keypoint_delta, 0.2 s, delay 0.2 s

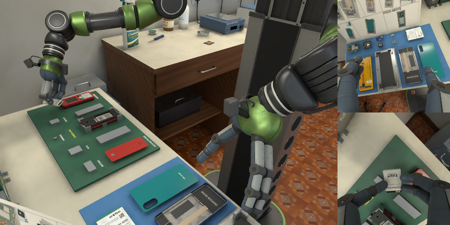R -363 430 706, -16 98 -8, 4 9 100, 23, tips 0 -20 130, 12 20 131, -12 20 131. L 107 337 311, -43 82 -37, -40 20 89, 126, tips 0 75 145, 12 -74 147, -12 -74 147. Base. Camera 491, 1 55 84, 100 -3 0

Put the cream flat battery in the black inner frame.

R520500499504501511482495479t500504499i500498499m500498499 L500500500 B500500500
